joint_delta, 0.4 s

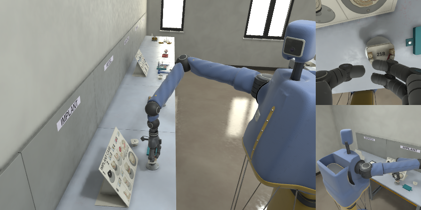R joints 93 44 -120 109 -62 -3 -104, 667 -257 91, -5 5 -100, -24 -97 -4, 12, tips 0 -18 158, 15 16 160, -15 16 160. Torso joints 838. Base. Camera 607 1045 1139, 3 -89 -45, -100 -6 4

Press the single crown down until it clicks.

R497511493514531479375500t500500500i500500500m500500500 B500500500
